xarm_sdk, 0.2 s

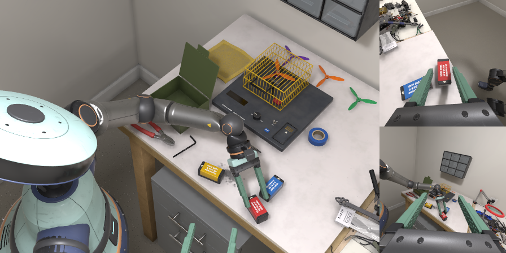R 379 -112 376, 26 96 -11, 96 -24 15, 80. L 531 150 54, 29 -65 -70, -91 -42 1, 50. Camera 312 -649 1445, 2 61 -79, 100 -4 0
right.set_servo_cartesian([378.9, -112.5, 376.4, 126.5, -79.3, 128.8])
right.set_gripper_position(850)
left.set_servo_cartesian([530.8, 149.6, 54.0, 179.3, -45.2, -64.6])
left.set_gripper_position(531)

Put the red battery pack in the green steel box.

right.set_servo_cartesian([378.9, -112.5, 376.4, 126.5, -79.3, 128.9])
left.set_servo_cartesian([535.0, 139.3, 32.8, 179.5, -45.3, -64.7])
